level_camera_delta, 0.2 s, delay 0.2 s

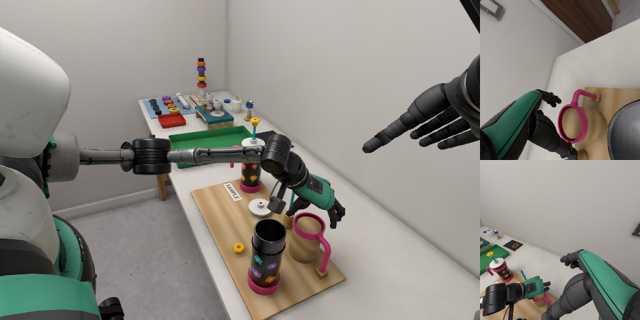R 229 161 339, -33 82 47, 82 0 58, 96, tips 15 -12 123, 21 106 124, 4 106 125, -13 107 122, -28 104 102. L 194 456 476, 7 95 32, -97 -1 24, 92, tips 15 7 125, 24 -100 126, 6 -101 125, -10 -40 66, -22 -39 59. Camera 593, 2 53 85, 100 -4 0

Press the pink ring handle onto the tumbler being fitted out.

R500500500 L500502499500500500499t500500500i500500500m500500500r500500500l500500500
